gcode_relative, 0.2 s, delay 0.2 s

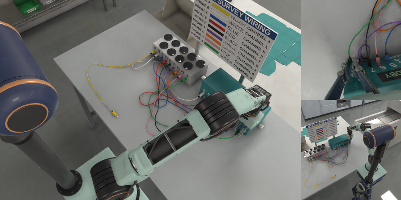R 617 -80 55, 0 0 -100, 0 100 0, 10. Base. Camera -12 -254 1134, 33 43 -84, 78 -63 -2

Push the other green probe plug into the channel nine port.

G91 G1 X6.2 Y-0.4 Z0.2 A0.0 B0.0 C0.0 S0.0
